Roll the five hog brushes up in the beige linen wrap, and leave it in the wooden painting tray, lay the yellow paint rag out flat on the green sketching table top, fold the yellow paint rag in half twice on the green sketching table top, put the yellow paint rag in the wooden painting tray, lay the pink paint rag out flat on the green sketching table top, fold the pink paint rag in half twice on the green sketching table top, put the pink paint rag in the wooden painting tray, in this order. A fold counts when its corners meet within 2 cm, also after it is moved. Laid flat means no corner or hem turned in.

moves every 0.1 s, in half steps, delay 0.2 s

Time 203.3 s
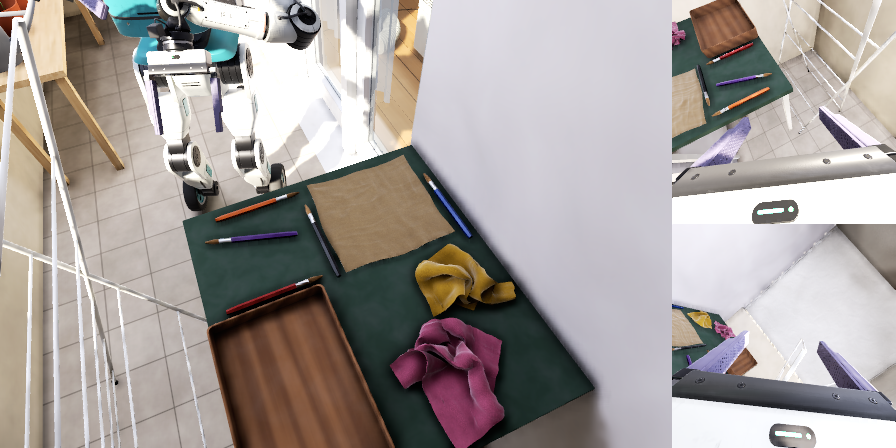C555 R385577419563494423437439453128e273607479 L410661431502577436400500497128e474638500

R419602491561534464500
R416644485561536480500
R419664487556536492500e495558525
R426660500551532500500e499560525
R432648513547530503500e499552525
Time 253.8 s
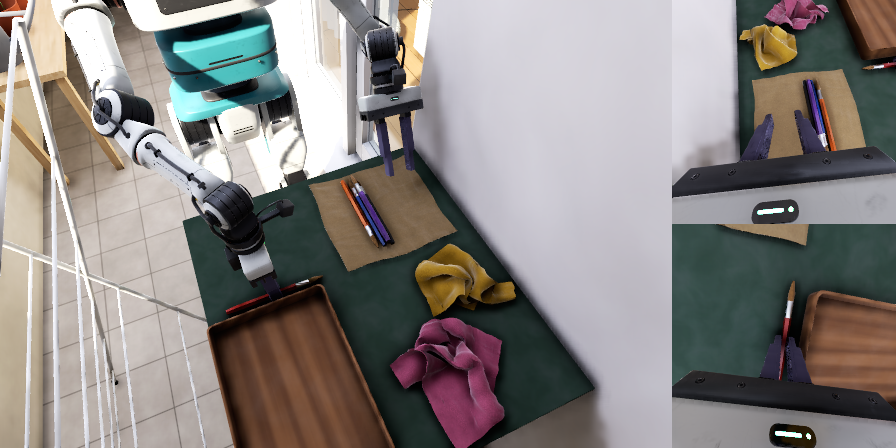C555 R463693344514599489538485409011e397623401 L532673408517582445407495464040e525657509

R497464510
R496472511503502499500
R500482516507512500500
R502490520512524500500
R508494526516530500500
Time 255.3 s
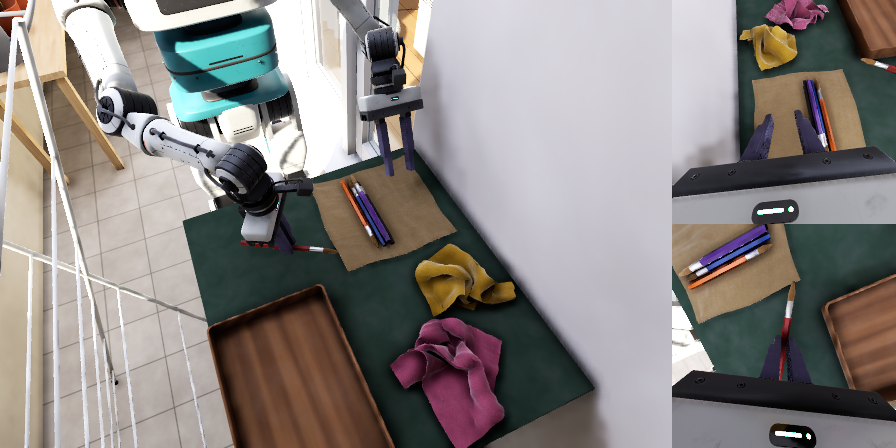C555 R471680365514599510482512402011e401622402 L532673408517582445407495464040e525657509

R530498536515530498500
R529500533512530495500
R533500531508528495500
R534500532506526494500
R535500530507526492500
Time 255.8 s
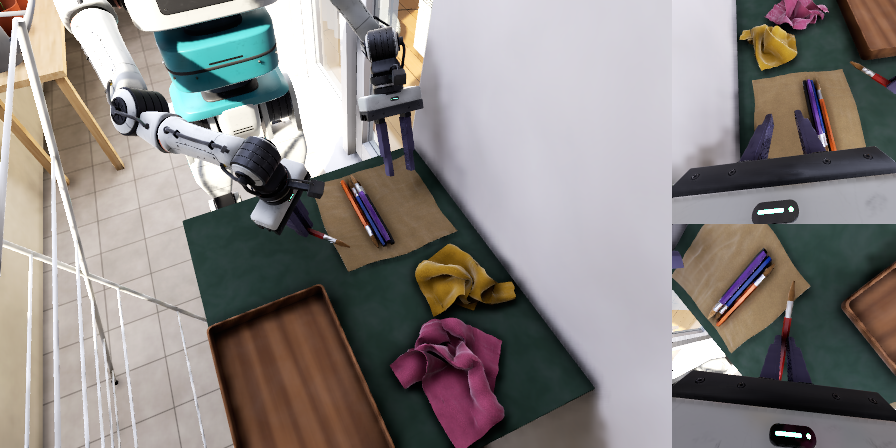C555 R479680376520596518455525414011e404625405 L532673408517582445407495464040e525657509

R535502530507528492500
R537502531506528494500
R539502532504526493500
R537504531506526494500
R538504527507528492500e502518515
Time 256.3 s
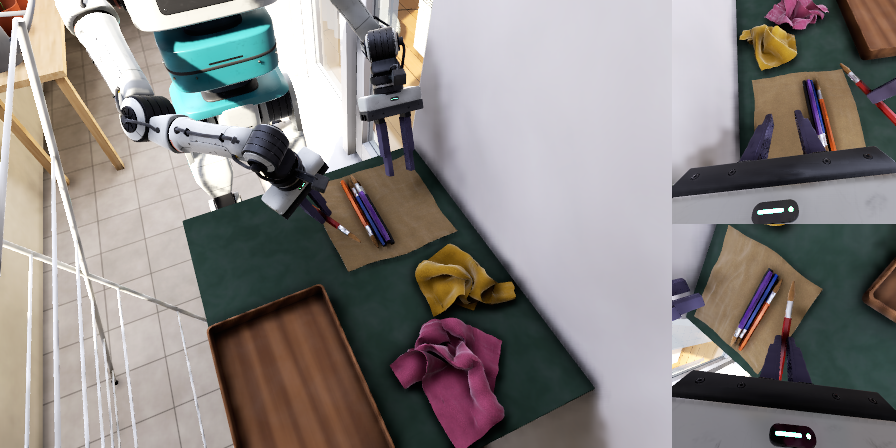C555 R489680384530594517436533431011e405631409 L532673408517582445407495464040e525657509

R537504524507528492500
R535506523506526494500
R534506520506526494500
R532506517507528492500
R528506512504526493500
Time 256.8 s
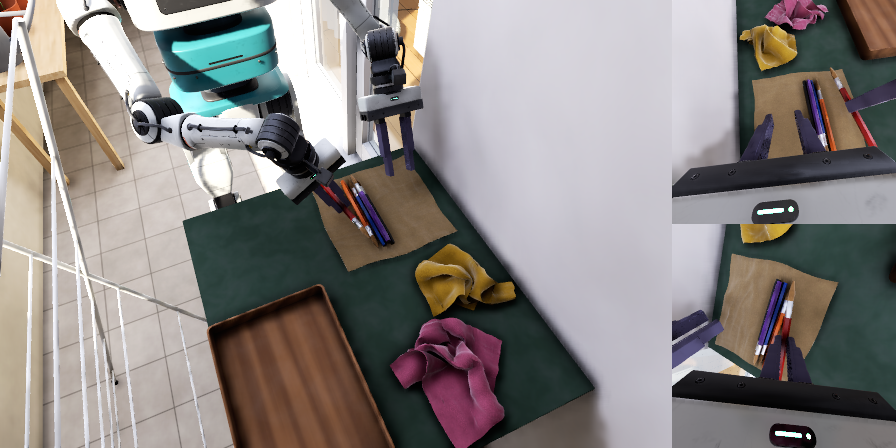C555 R499681392539591513423540451011e407636414 L532673408517582445407495464040e525657509

R526512511502516497500
R524518510
R519522507
R516520505e507492500
R508512502
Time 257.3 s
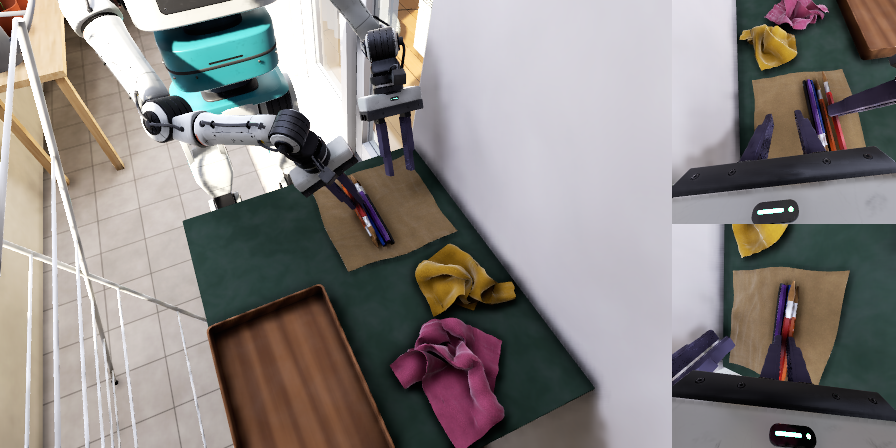C555 R507684395545589509417545467011e409639419 L532673408517582445407495464040e525657509

R501504498
hold
hold
R502504501
R503508502
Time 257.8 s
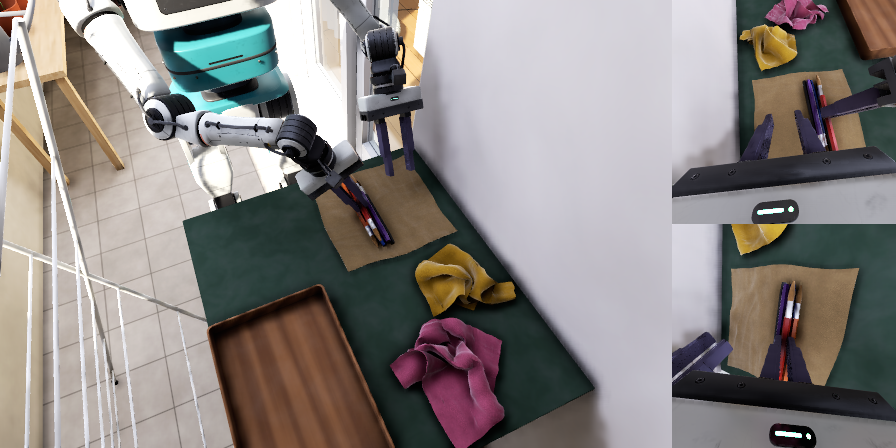C555 R509687396545589509417545467011e410638419 L532673408517582445407495464040e525657509

R503510502
R503508499
hold
R502500501500500500510
R502500501500500500507
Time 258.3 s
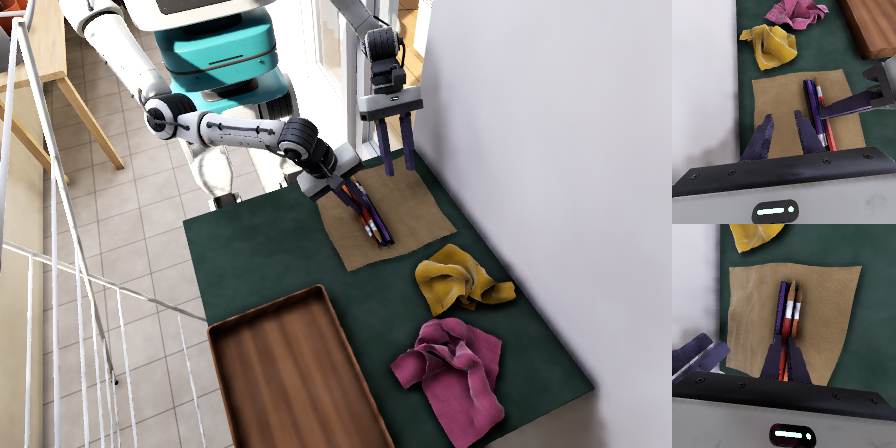C555 R510689396545589509417545467011e411638419 L532673408517582445407495464040e525657509

R500500500
hold
hold
hold
hold
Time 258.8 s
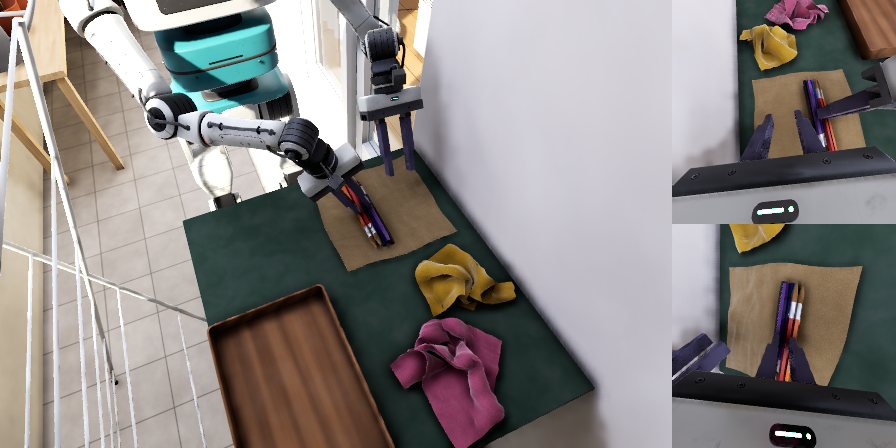C555 R510689396545589509417545467018e411638419 L532673408517582445407495464040e525657509

hold
R494484499500500500503
R489468496500500500506
R484464493
R479470492500500500508
R473480491494500499500
R463490487489500498500
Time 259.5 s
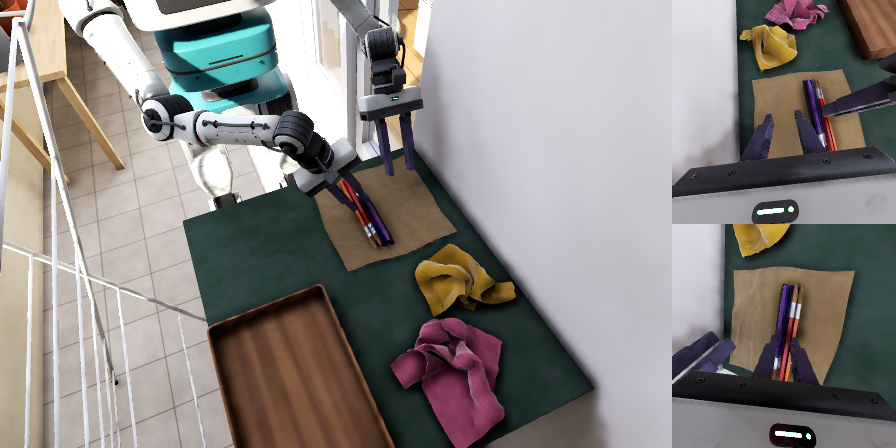C555 R508684395545589508417545467024e409638418 L532673408517582445407495464040e525657509

R453494486488500497500
R443494482486500496503 L498500499
R433494479486498496500 L494502499504500500500
R425494477486498496500 L488504497511500502500
R418496477488500497500e417524490 L477504491512500500500
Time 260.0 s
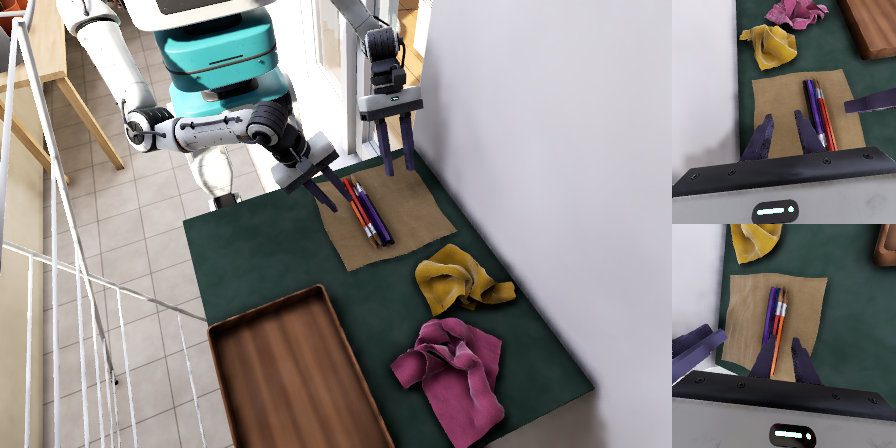C555 R496680391547588500418544463029e397645416 L532673408517582445407494464040e525657509

R413498478488500497504 L469504486512500500500
R409496476488500497500 L461504484512500500500
R409496476488500497500 L451506480511500502500
R409498476488500497500 L446508477511500502500
R409498476488500497504 L445510475513500501500
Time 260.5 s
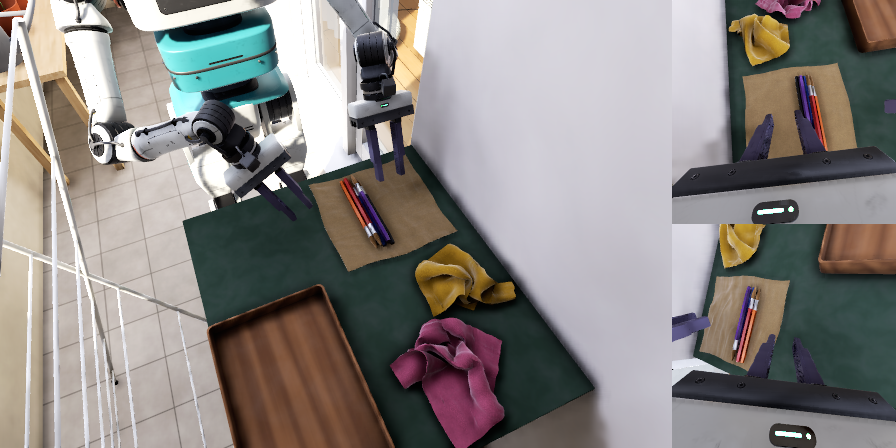C555 R473679385550586488420541457033e374652414 L525674405516587454407498463040e524657499

R412496476486500496500 L444510474513500501500
R417496479486500496500 L443510475511500502500
R423498480488500497500 L444510476511500502500
R432498481487500499503 L447512476511500502500
R440496483485498498500 L453514477511500502500
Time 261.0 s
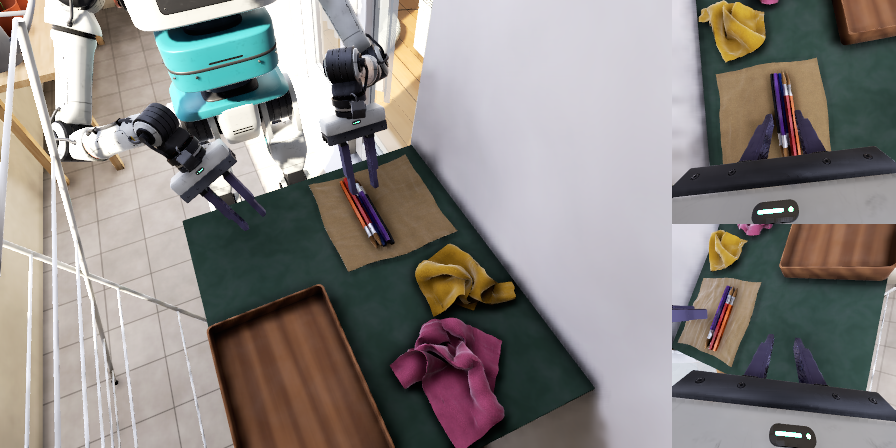C555 R449677379554581477421538451037e349653419 L509677399515592464407501463040e516657483

R452496488488498497500 L457514479511500502500
R472498493492500498500 L462516482511500502500
L466524482508500502500
L471530483508500502500
L471532485508500502500
